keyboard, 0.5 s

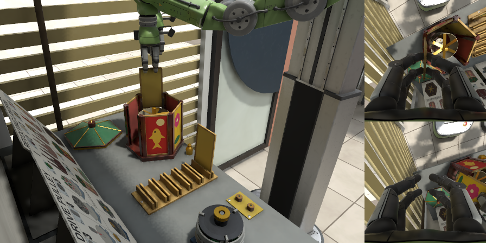R -107 323 1142, 1 100 0, 35 0 -93, 15, tips 18 -16 147, 18 16 147, -18 16 147, -18 -15 147. L -109 338 966, 1 100 -1, 20 -1 -98, 0, tips 18 7 145, 18 -8 145, -18 -9 145, -18 6 146. Base. Camera 610, 1 50 87, 100 -1 0

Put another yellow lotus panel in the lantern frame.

R> x1 L> f78
